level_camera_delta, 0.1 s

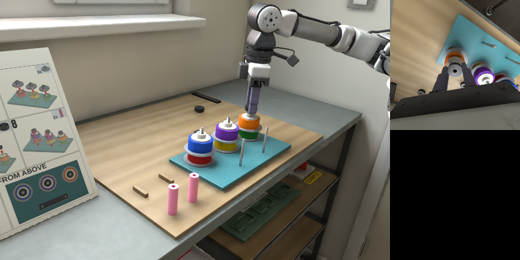R 171 296 826, 1 100 0, 0 0 -100, 31. Base. Camera 404, 3 41 91, 100 -7 0

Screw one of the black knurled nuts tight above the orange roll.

R500500500500546500491 B500500500
